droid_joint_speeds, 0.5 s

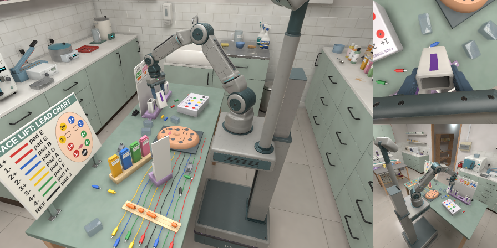R joints 27 37 16 89 -8 64 19, 566 -138 166, -15 9 -98, 48 88 0, 58. Torso joints 564. Base. Camera 61 1022 831, 22 -78 -58, -96 -27 -1

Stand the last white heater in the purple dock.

[0.38, 0.27, 0.08, -0.37, -0.26, -0.12, -0.97, 0.57, 0.000, 0.000, 0.000, 0.000]
